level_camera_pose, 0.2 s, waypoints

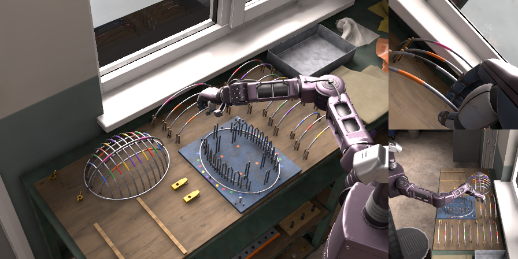R 71 1171 1187, -13 98 13, -69 -19 70, 13, tips 13 27 104, 18 52 105, 4 52 105, -11 53 103, -24 55 92. Base. Camera 1269, 2 73 68, 100 -3 0
R518793547487598513431481570013t500500500i500500500m500500500r500500500l500500500 B500500500

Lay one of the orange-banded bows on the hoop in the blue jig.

R518793547488598514431482570013l500501500
